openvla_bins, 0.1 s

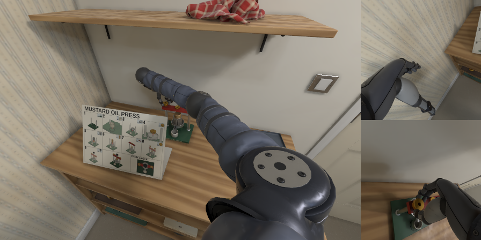R -84 -98 838, 0 75 66, 82 -38 43, 23, tips 14 27 124, 24 66 125, 5 65 125, -10 43 56, -22 41 51. L -543 133 215, 0 75 66, 73 45 -51, 96, tips 15 12 123, 21 -106 124, 4 -106 125, -13 -107 122, -28 -104 102. Base. Head -47 41. Camera 669, 0 -76 -66

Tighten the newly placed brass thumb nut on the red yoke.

128 128 128 128 127 127 22 127 124 130 128 129 128 127 130 128 128 128 128 128 128 128 128 128 128 128 128 128 255 128 128 128 128 128 128 128 128 128 128 128 128 128 128 128 128 128 128 128 128
